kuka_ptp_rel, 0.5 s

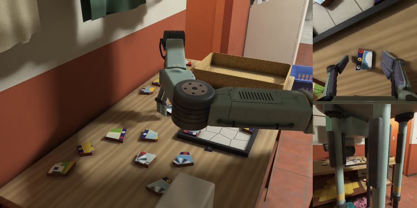R joints -4 92 82 98 87 97 140, 596 -371 26, 0 0 -100, 81 59 0, 85. Torso joints 551. Base. Camera 703 617 560, -4 -88 -47, -100 5 0

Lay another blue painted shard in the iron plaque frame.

PTP_REL {A1 0.08, A2 0.02, A3 0.03, A4 -0.02, A5 -0.02, A6 -0.03, A7 0.36}
GRIP(35.5)
